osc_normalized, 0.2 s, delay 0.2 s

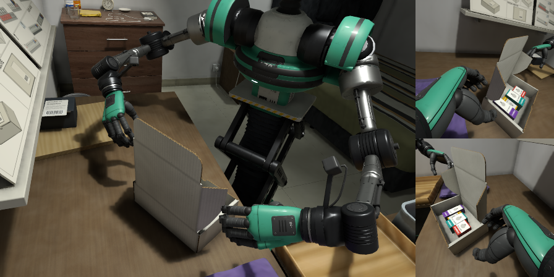R 473 -214 923, -24 57 -79, 89 46 6, 57, tips 15 11 124, 21 83 126, 4 83 125, -13 83 122, -28 85 109. L 564 171 950, -41 -65 -64, -79 60 -10, 57, tips 15 -11 124, 22 -84 126, 4 -83 126, -12 -83 121, -28 -85 109. Base. Camera 976 294 1402, -73 -40 -56, -54 83 11

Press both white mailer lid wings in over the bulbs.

[0.139, 0.136, 0.036, 0.152, 0.047, -0.020, -0.20, 0.000, 0.000, 0.000, 0.000, 0.000, 0.000, 0.000, 0.000, 0.000, 0.000, 0.000, 0.000, 0.000, 0.000, 0.000, -0.010, -0.152, 0.002, -0.008, 0.012, -0.011, -0.19, 0.000, 0.000, 0.000, 0.000, 0.000, 0.000, 0.000, 0.000, 0.000, 0.000, 0.000, 0.000, 0.000, 0.000, 0.000, 0.000, 0.000, 0.000]
